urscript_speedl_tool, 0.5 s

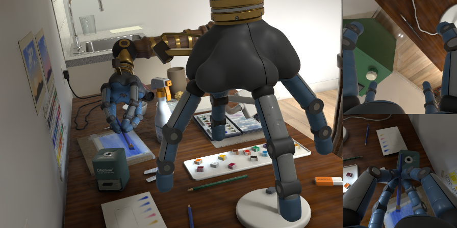R -190 385 1013, -5 61 -79, -72 53 45, 8, tips 0 -14 177, 14 2 177, 2 14 177, -14 -2 176. L 69 237 448, 0 100 0, -23 0 97, 195, tips 0 110 179, 110 0 179, 0 -110 179, -110 0 179. Base. Camera 526, -4 34 94, 99 12 0

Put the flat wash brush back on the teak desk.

speedl(in_tool([-0.012, -0.095, -0.044, -0.05, -0.14, -0.04]), a=5) # right
rq_move(255) # right
set_thumb([0.000, 0.000, 0.000]) # right
set_index([0.000, 0.000, 0.000]) # right
set_middle([0.000, 0.000, 0.000]) # right
set_ring([0.000, 0.000, 0.000]) # right
speedl(in_tool([0.000, 0.000, 0.000, 0.00, 0.00, 0.00]), a=5) # left
rq_move(0) # left
set_thumb([0.000, 0.000, 0.000]) # left
set_index([0.000, 0.000, 0.000]) # left
set_middle([0.000, 0.000, 0.000]) # left
set_ring([0.000, 0.000, 0.000]) # left
set_base([0.000, 0.000, 0.000])
